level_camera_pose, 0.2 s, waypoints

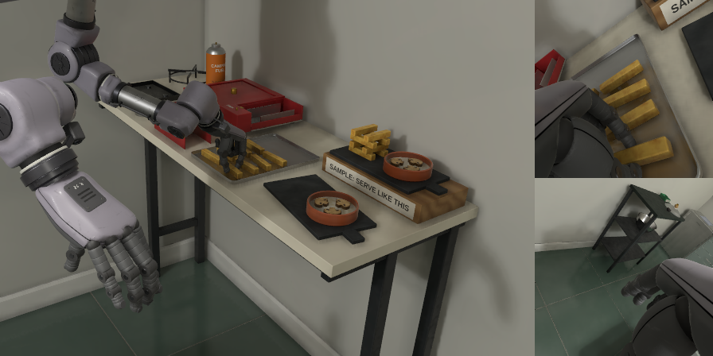R -170 434 595, 0 100 0, 92 0 -40, 96, tips 15 -12 123, 26 105 124, 5 106 125, -16 106 122, -40 102 103. L -58 632 1357, 0 100 0, -66 0 -75, 6, tips 15 -31 124, 22 -60 126, 5 -44 74, -11 -40 66, -27 -37 59. Base. Camera 652, 2 44 90, 100 -5 0
R458608399500600500592500460096t500500500i500500500m500500500r500500500l500500500 L486658589500600500434500425006t500500500i500500500m500500500r500500500l500500500 B500500500

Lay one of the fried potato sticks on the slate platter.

L485658589500600500434500425001t500497500i500503500
